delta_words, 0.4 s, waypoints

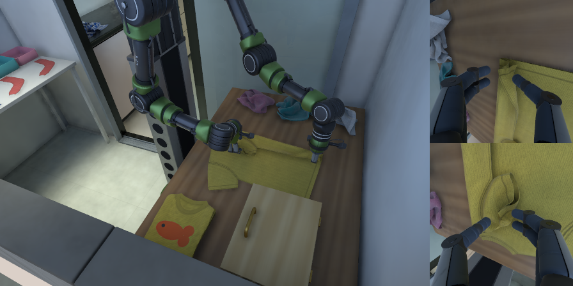R 41 761 785, 21 90 38, -29 43 -86, 36, tips 0 -27 145, 12 26 147, -12 26 147. L 345 761 719, 24 86 44, -42 50 -76, 38, tips 0 28 146, 12 -27 147, -12 -27 146. Base. Camera 813, -5 69 72, 100 7 0

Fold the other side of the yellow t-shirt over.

R right 8 up 4 away 12 tipnear 15 cw 2 tipleft 9 close 1t500500500i500500500m500500500 L right 6 up 4 away 16 tipnear 18 tipleft 10 close 1t500500500i500500500m500500500
